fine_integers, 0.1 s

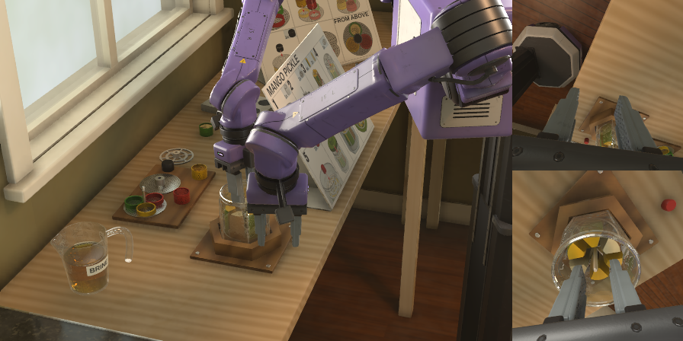R 449 108 111, -7 8 -99, -79 -62 0, 32. L 400 334 167, -2 -21 -98, 99 -12 1, 46. Base. Camera 466 1516 944, -2 -88 -48, -100 4 -3
44940,10806,11146,-27817,13566,1459,3164,40025,33447,16688,22334,19808,-2367,4580,0,0,0

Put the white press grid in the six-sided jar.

45663,9629,14230,-27824,13560,1486,3164,40009,33397,16711,22337,19811,-2358,4579,16,5,2
